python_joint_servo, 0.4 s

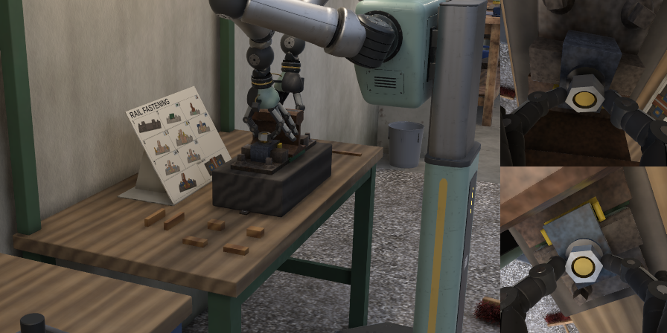R joints 118 30 -123 128 -52 9 -154, 408 -84 205, -1 17 -98, 93 -37 -7, 32, tips 0 -26 145, 23 87 141, 0 24 146, -23 78 145. L joints 113 34 -117 129 -57 6 9, 405 90 203, 1 -18 -98, 99 11 -1, 31, tips 0 26 145, 23 -90 139, 0 -23 146, -23 -84 142. Torso joints 730. Base. Camera -433 2006 752, 40 -87 -30, -91 -42 0
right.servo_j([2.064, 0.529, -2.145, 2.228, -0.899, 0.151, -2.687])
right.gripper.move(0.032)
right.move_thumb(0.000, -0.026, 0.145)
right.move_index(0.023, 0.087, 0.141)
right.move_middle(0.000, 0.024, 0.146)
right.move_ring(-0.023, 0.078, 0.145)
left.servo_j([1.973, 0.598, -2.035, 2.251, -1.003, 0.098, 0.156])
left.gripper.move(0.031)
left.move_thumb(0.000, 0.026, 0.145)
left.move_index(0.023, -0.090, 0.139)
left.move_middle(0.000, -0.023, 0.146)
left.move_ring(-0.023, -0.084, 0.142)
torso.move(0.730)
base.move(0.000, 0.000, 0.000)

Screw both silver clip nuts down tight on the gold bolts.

right.servo_j([2.006, 0.554, -2.082, 2.222, -0.959, 0.135, -1.913])
right.gripper.move(0.013)
right.move_thumb(0.000, -0.015, 0.142)
right.move_index(0.023, 0.080, 0.144)
right.move_middle(0.000, 0.007, 0.141)
left.servo_j([2.015, 0.580, -2.093, 2.255, -0.952, 0.102, -0.631])
left.gripper.move(0.013)
left.move_thumb(0.000, 0.018, 0.142)
left.move_index(0.023, -0.091, 0.139)
left.move_middle(0.000, -0.012, 0.143)
left.move_ring(-0.023, -0.081, 0.144)
torso.move(0.731)
